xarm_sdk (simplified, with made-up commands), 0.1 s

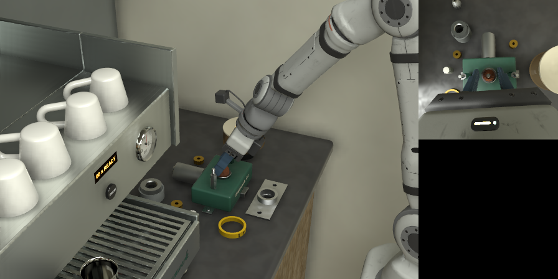R 519 -149 74, 49 2 -87, 3 -100 0, 42. Base. Camera 121 906 864, 32 -78 -54, -93 -37 0
arm.set_servo_cartesian([518.8, -148.9, 74.4, -179.8, -29.7, 1.4])
arm.set_gripper_position(326)
base.move(0.0, 0.0, 0.0)

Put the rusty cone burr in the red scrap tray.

arm.set_servo_cartesian([517.3, -148.5, 67.0, -179.9, -29.7, 1.5])
arm.set_gripper_position(272)
base.move(-0.1, 0.0, 0.0)
